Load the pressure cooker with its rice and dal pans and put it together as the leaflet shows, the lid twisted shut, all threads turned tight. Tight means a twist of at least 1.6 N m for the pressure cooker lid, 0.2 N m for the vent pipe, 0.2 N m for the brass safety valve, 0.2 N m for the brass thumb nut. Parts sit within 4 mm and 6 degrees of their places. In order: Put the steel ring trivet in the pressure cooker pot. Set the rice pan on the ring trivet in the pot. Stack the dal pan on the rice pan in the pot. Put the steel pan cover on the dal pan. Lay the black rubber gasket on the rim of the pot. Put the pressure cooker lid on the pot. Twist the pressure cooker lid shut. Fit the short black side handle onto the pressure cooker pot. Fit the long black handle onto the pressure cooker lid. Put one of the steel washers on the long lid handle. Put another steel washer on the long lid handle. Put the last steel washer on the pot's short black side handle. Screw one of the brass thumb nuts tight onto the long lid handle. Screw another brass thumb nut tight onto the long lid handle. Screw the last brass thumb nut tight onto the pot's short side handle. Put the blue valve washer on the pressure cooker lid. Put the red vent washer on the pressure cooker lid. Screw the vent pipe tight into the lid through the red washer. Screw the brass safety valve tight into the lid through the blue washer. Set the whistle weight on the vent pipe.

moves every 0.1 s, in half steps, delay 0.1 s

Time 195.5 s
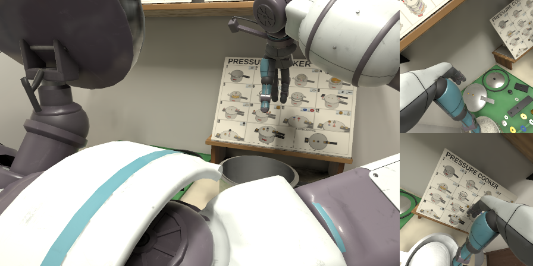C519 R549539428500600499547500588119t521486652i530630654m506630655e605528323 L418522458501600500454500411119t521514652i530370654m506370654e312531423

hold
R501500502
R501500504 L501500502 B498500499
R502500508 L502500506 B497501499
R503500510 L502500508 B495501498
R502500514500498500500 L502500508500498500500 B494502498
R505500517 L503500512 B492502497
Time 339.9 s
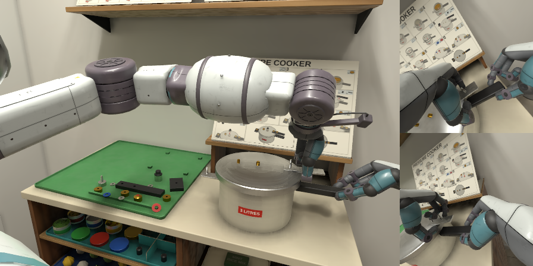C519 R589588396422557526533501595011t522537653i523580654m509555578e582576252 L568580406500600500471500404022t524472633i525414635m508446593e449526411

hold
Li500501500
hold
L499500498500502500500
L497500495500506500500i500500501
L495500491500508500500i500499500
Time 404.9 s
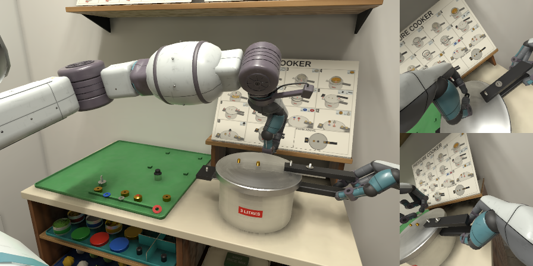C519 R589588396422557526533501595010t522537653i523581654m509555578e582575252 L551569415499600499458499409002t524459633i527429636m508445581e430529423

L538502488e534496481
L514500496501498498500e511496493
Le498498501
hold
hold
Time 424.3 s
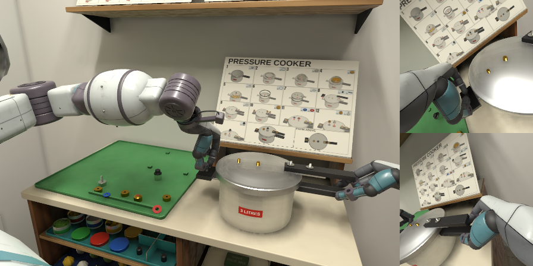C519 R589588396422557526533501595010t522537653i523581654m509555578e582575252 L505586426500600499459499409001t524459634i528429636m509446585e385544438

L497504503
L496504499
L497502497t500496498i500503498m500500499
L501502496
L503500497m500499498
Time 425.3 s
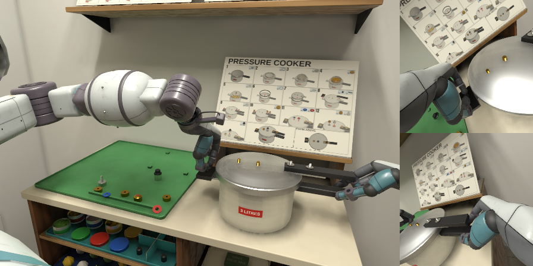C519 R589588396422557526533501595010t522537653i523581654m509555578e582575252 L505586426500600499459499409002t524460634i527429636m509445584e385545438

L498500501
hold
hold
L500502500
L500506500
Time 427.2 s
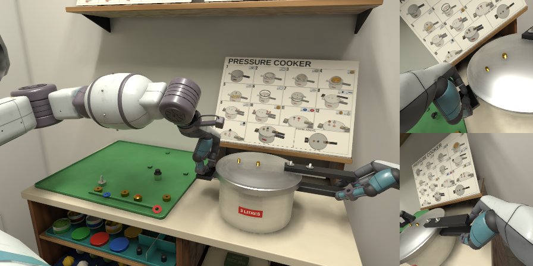C519 R589588396422557526533501595010t522537653i523581654m509555578e582575252 L505588426500600499459499409002t525460634i527429636m509445585e385546438

hold
Li500499500
Lt500502500i500498500
Li499497500
Lt500505500i499493500m500500501
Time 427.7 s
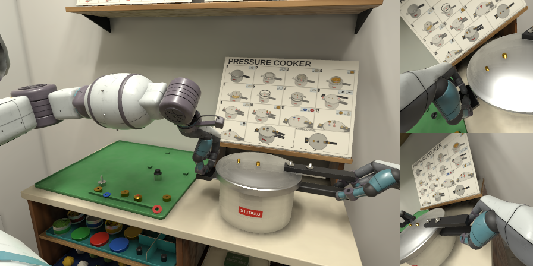C519 R589588396422557526533501595010t522537653i523581654m509555578e582575252 L505588426500600499459499409004t525461634i527428635m509445585e385546438

Lt500507500i499488500m500500504
Lt500508500i498486500m500500506
Lt500504500i499489500m500500506
Lt500501500i499493500
Lt500499500m500500502
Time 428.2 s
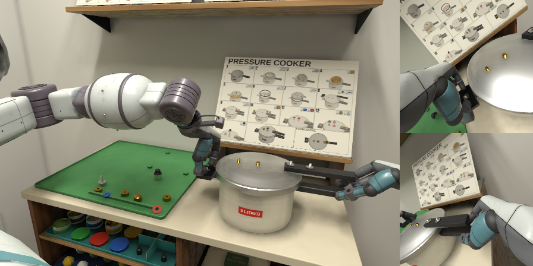C519 R589588396422557526533501595010t522537653i523581654m509555578e582575252 L505588426500600499459499409021t524469634i525412635m509445591e385546438

Lt500498499i500502499
Lt500497499i501506499m500500497
L490484501500502500500t500497499m500501496
L475460500500506500500m500500496
Rt502529489i505470489 L446462500500514500500m500500496
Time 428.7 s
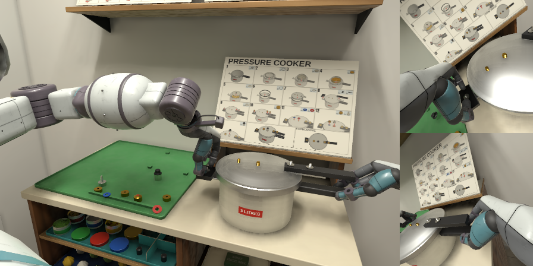C519 R589588396422557526533501595010t522537653i523581654m509555578e582575252 L504586426500600500458499409015t524466632i526415634m509446589e382545438

L411490499500526500500t500504501i500499501m500500504e386502499
L392526500500536500500t500501500i500502500m500500504e355520493
L392548500499540498500t500502501i500500501m500500505e348532483
L413568499498536499500e368540477
L434580499498532501500e396542476
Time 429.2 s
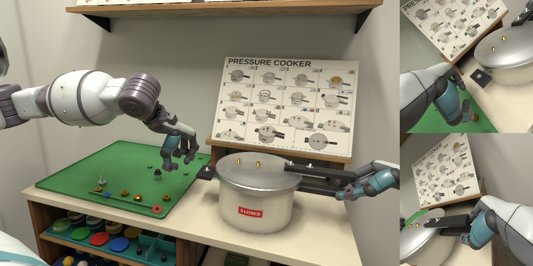C519 R589588396422557526533501594011t521537653i523581654m509555578e582575252 L481589426500600501436501424016t524467633i526416635m509446592e350550435

L458584499498524501500e428540480
L482576501498514501500e460536488
L496552499e484522496
L500526500
hold
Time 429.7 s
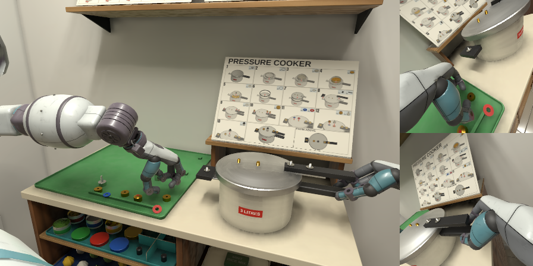C519 R589588396422557526533501594011t521537653i523581654m509555578e582575252 L474607426500600500425500434017t524468633i526416635m509446593e341557432

hold
hold
L506518498499502498500
L511534495
L509530495
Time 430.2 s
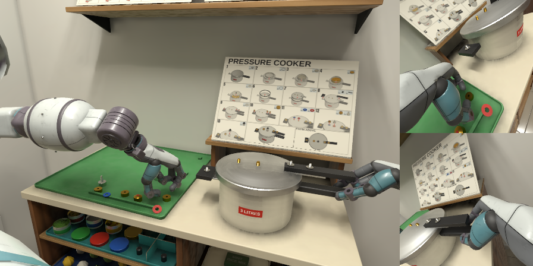C519 R589588396422557526533501594011t521537653i523581654m509555578e582575252 L475610426500600500425500434017t524468633i526416635m509446593e341559432

hold
L500502500
hold
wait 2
Rt503530489 L500502500
L500506500
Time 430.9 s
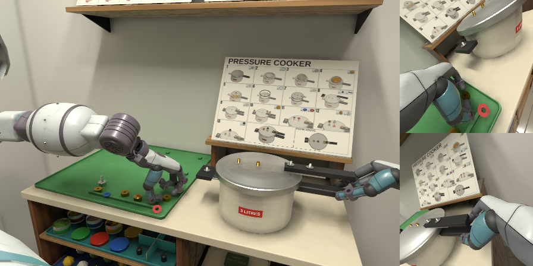C519 R589588396422557526533501594011t521537653i523581654m509555578e582575252 L475612425501600500425500434017t524468633i526416635m509446593e342560432

L500510500
L500510500
L500508500
L500500500
hold
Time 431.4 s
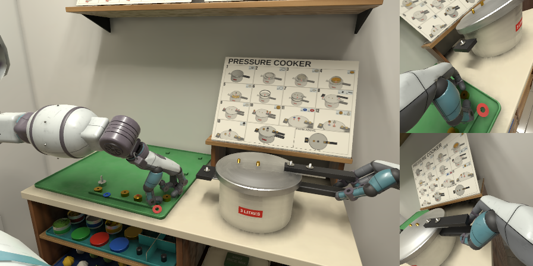C519 R589588396422557526533501594010t521537653i523581654m509555578e582575252 L475613426501600500425500434017t524468633i526416635m509446593e342561432

Li499499500
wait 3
Lt500497500i500502500
Lt500495500i501505500
hold
Li501505500
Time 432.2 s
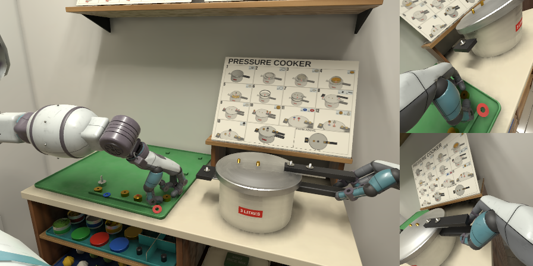C519 R589588396422557526533501594011t521537653i523581654m509555578e582575252 L475613426501600500425500434012t524464633i526419635m509446593e342561432

L500498500i500505500
Li500505500
Lt500500499i500502499m500500499
Lt501494496i501506496m500500497
Lt501488494i502510494m500501496
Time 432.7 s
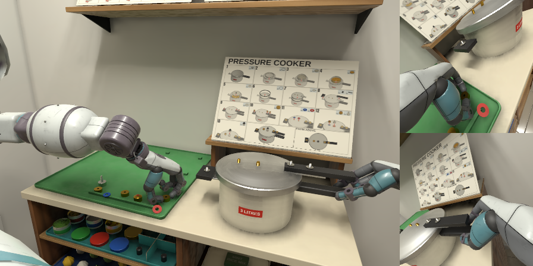C519 R589588396422557526533501594011t521537653i523581654m509555578e582575252 L475613426501600500425500434009t524464633i526423635m509446592e342561432

Lm500500496
L500492500t501487496i502512496m500500496
L500470500m500500496
L500444500t502487495i502513495m500500496
L502426499500498500500m500500496
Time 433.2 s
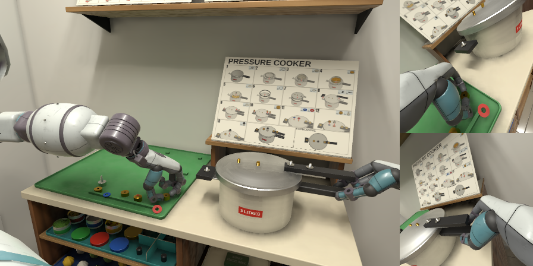C519 R589588396422557526533501594011t521537653i523581654m509555578e582575252 L475611426501600500425501434007t524462633i526424635m509446586e342560432

L508418500501494502500e521460509
L522414498501490502500m500500496e543456513
L542412493500484500500e562450516
L561412490500478500500
L575416488501474502500m500498499
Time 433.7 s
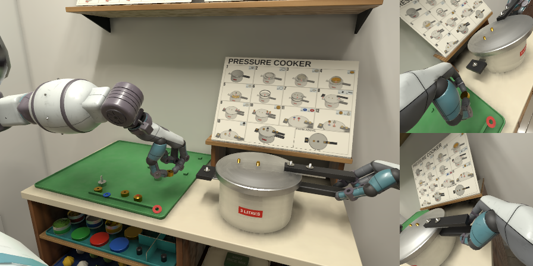C519 R589588396422557526533501594011t521537653i523581654m509555578e582575252 L481587425501600500431501428007t524462633i526424635m509446580e354547436

L583424486501472502500
L588430487501474502500e626452506
L590446486501478502500e618456499
L589462484502484499500e608466494
L587480485502490499500e597480491
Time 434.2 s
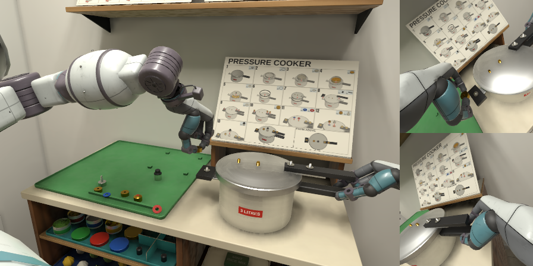C519 R589588396422557526533501594011t522537653i523581654m509555578e582575252 L503570421500600499448499414008t524462633i526424635m509444579e385536437

L583492486502492499500e592488488
L582498488502494499500e585488484
L581502487502496499500e580492483
L581498487501496498500e579488479
Rt504530490 L579508485500496500500
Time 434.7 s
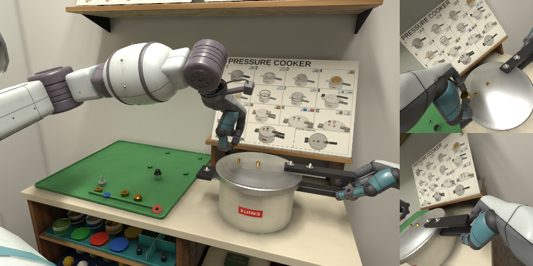C519 R589588396422557526533501594010t522537653i523581654m509555578e582575252 L525568418500600499454499411008t524462633i526424635m509444579e408534433

L580498489501496498500
L579502487501496498500
L579502487501496498500
L577502488502496499500e574490466
L572502489502496499500e562492469
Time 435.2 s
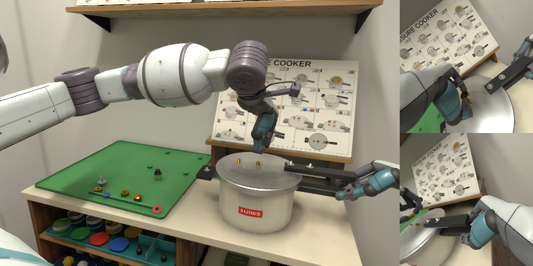C519 R589588396422557526533501595010t522537653i523581654m509555578e582574252 L545568415500600499457499410008t524462633i526424635m509444579e428533425

L558500491501496498500e550494472
L532504496
hold
hold
L498498501
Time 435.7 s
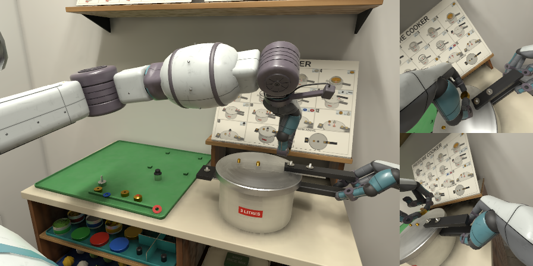C519 R589588396422557526533501595011t522537653i523581654m509555578e582574252 L555569413500600500459499409008t524462633i526424635m509444579e435532421

hold
hold
Re502510499 L507502488
L514506476
L517512471
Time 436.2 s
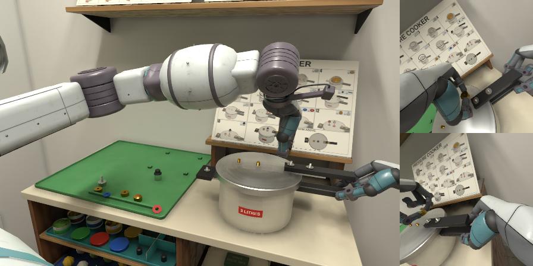C519 R589588396422557526533501594011t522537653i523581654m509555578e582574252 L556569412500600500459500409008t524462633i526424635m509444579e435532421

L515508477
L507510486
hold
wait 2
L500502500
L500506500
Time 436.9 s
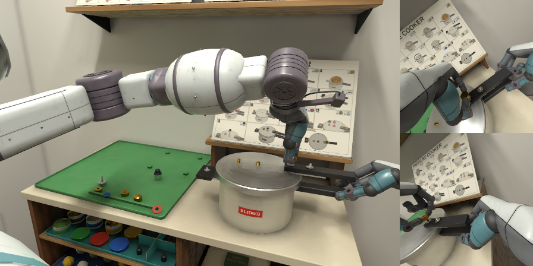C519 R589588396422557526533501595011t522537653i523581654m509555578e582575252 L558571408500600500459500409008t524462633i526424635m509444579e439534420

L500510500
L500512500
L500500500
Lt503487495i502513493
hold
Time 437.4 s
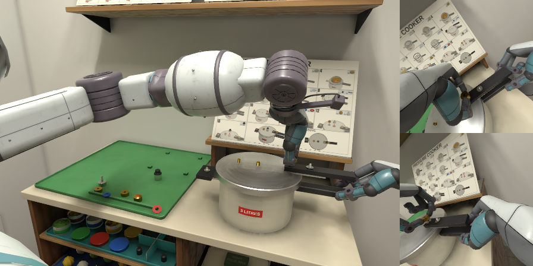C519 R589588396422557526533501595011t522537653i523581654m509555578e582575252 L558572408500600500459500409008t524462633i526424635m509444579e439535420

hold
hold
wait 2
L501500502
L501502504
L499502504
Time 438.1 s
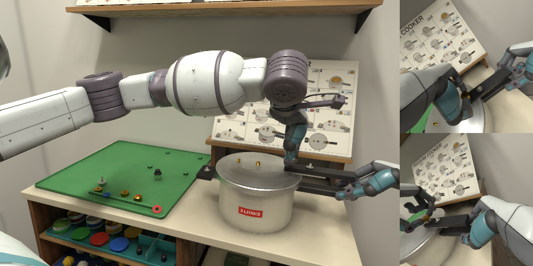C519 R589588396422557526533501595011t522537653i523581654m509555578e582575252 L558572408500600500459500409008t525462633i526424635m509444579e439535420

L496502501
L496502499
L497500495
L500498494
L505500495
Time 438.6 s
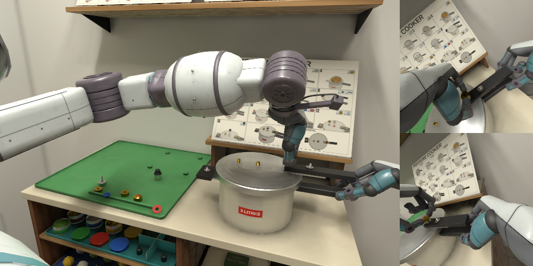C519 R589588396422557526533501595011t522537653i523580654m509555578e582575252 L558572408500600500459500409008t525462633i526424635m509444579e439535420

L505500497
L506500498
L504498501
L503498503
L501500504
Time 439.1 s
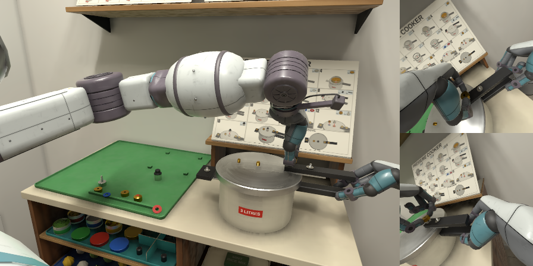C519 R589588396422557526533501595011t522537653i523581654m509555578e582575252 L558572408500600500459500409008t524462633i526424635m509444579e439535420

hold
hold
L499504498504494499500t501493498i501507497
L499510496506488498500t499500500i500501500
L498512494506488498500t500501500i500499500
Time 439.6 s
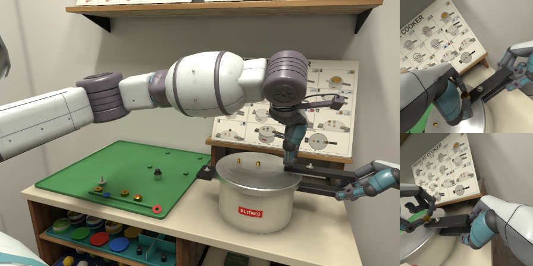C519 R589588396422557526533501595011t522537653i523581654m509555578e582575252 L558573408501600501462502408008t525463633i526424635m509444579e440535419

L497510495506490498500
L494506487504494499500t501501500i500499500
L497504480t500502500
L511502472t500503500i500499499
L528504474t500502500e530496480
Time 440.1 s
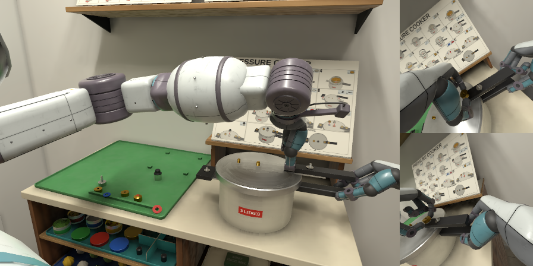C519 R589588396422557526533501595011t522537653i523580654m509555578e582575252 L558574406502600505468505405014t524465633i526417636m509444579e442536418

L535504501i500504498e523496484
L526500536i500504498e509496494
L492498541i499500500m500501505e484498510
L463500524t500499500i500499501m500500507e465500524
L450500515i500498501m500500507
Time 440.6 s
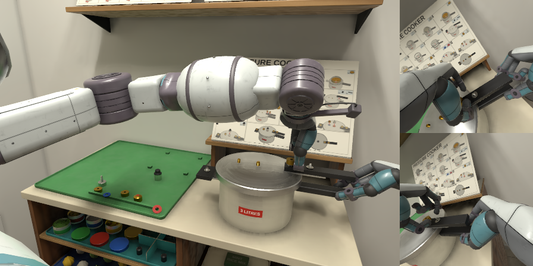C519 R589588396422557526533501595011t522537653i523581654m509555578e582575252 L562574410501600504468504406014t526467633i526420635m509445582e442535418

L451502519m500501506
L462500498t496497499
L476502465t497497499
L508500459t499499500m500500502e516496490
L535500476m500500503e534494479
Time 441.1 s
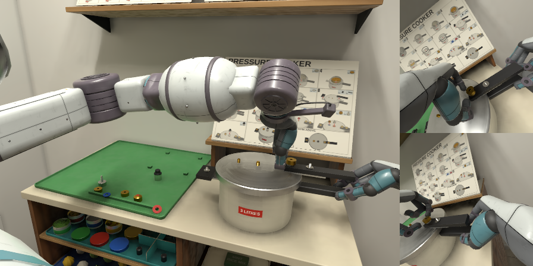C519 R589588396422557526533501595010t522537653i523581654m509555578e582575252 L552574407502600505467505406012t523465633i526418635m509446589e437536421

L549500481t501501500e542494472
L550502476i501505499e546494469
L540500502i501506498
L524498537i500505498
L493500543i500501500
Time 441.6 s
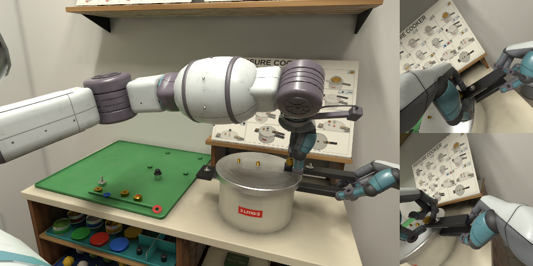C519 R589588396422557526533501595010t522537653i523581654m509555578e582575252 L563574405501600504468505406013t524466633i526419635m509446592e445535416

L466502526i500499500
L453500517
L452500521i500499500e454500529
L460502498t497497499e468496519
L474502466t498497499e493496504
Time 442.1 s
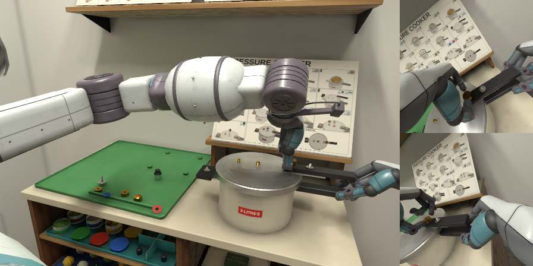C519 R589588396422557526533501594010t522537653i523581654m509555578e582575252 L554574412502600505468505406014t525466634i526419635m509446592e436536421

L508500459t500499500
L535498476
L549500481i500501500m500500501
L550502476i501504499
L542500501i501506499e530496480
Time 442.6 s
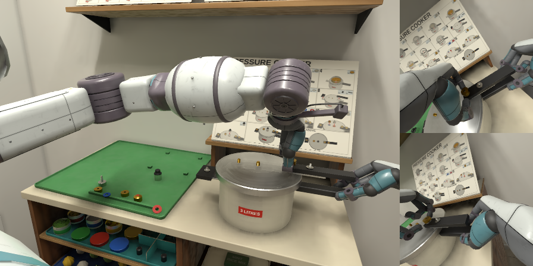C519 R589588396422557526533501595011t522537653i523580654m509555578e582575252 L559574405502600504468504405015t524465633i525414636m509446593e444536417

L526500536i501505499e509494494
L493500543i500501500
L464500526i500499500
L451498517
L452500521t497499499
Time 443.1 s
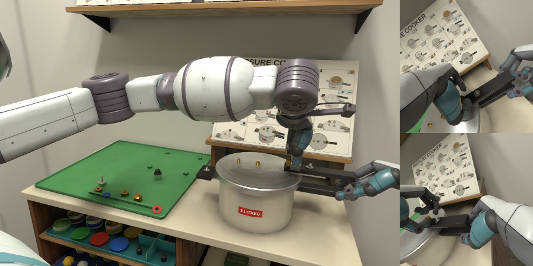C519 R589588396422557526533501595011t522537653i523580654m509555578e582575252 L561574409501600504467504406014t527466634i526419635m509446593e442535418

L460502498e470500518
L476502465t498497498e493498504
L508500459t500499500e518496489
L537500476e534496479
L549500483e544498472
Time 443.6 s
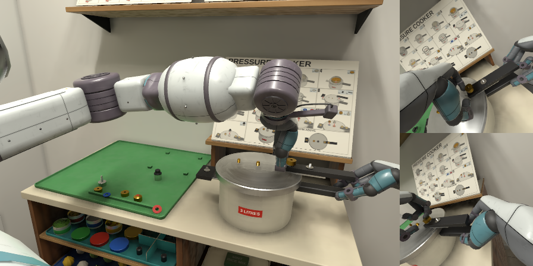C519 R589588396422557526533501595011t522537653i523581654m509555578e582575252 L553574406502600505468505406013t524465633i526417636m509446593e437536421

L550500476i501504499e546496469
L540500502i501506498e530498480
L524500537i500505498e509496494
L493500543i500501500
L467500523i500499501
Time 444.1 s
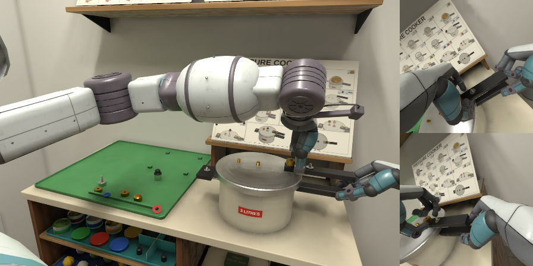C519 R589588396422557526533501595011t522537653i523581654m509555578e582575252 L563574407501600504468504406012t524465633i526419635m509446593e445535416

L469502506
Li500499500
L497502505t497498499
hold
L496500507t497497499
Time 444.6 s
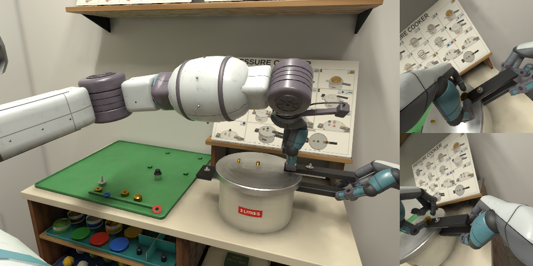C519 R589588396422557526533501595011t522537653i523580654m509555578e582574252 L559574409502600505467505406015t526467634i526418635m509446593e441535419

L482500517t497497499
L466502521t497496499
L464502497t497496498
L476500463t499496498e495496503
L508498459t501500500
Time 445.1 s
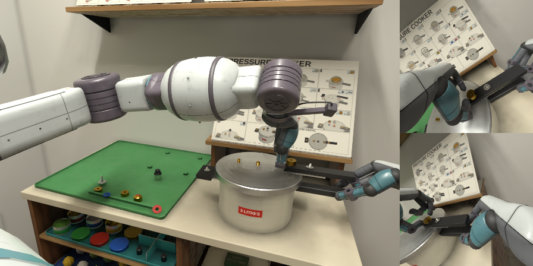C519 R589588396422557526533501594011t522537653i523580654m509555578e582575252 L553575410502600504467505406012t522464633i526418635m509446593e436536421

L535498476t502502501
L549500483
L550502478i501504499
L540500502i501506498
L524498537i500505498e509492494
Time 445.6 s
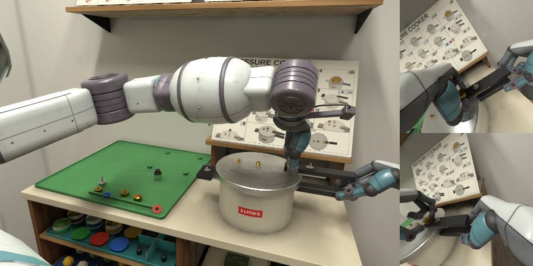C519 R589588396422557526533501595011t522537653i523580654m509555578e582575252 L561574404501600504468504406014t524466633i526417636m509446593e445536416

L493500543i500501500
L465500524i500499500
L453500517
L452500521i500499500
L460502498t497497499
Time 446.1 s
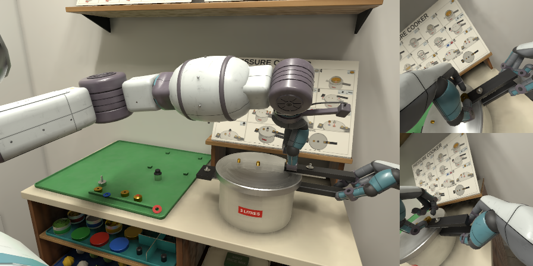C519 R589588396422557527533501594011t522537653i523581655m509555578e582575252 L557574410502600505467505406015t526468634i526418635m509446593e438536421

L474502466e493496504
L508502459
L537500476
L549500483
L548502477t501501500i501504499
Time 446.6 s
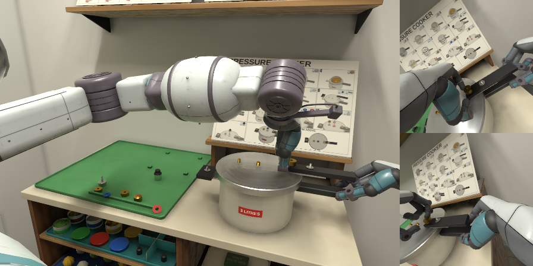C519 R589588396422557526533501594011t522537653i523580654m509555578e582575252 L556574406502600505468505405015t524465633i525414636m509446593e441535418

L540500502i501506499
L524500537i501505499e509494494
L493500543i500501500
L466500526i500499500
L453500517
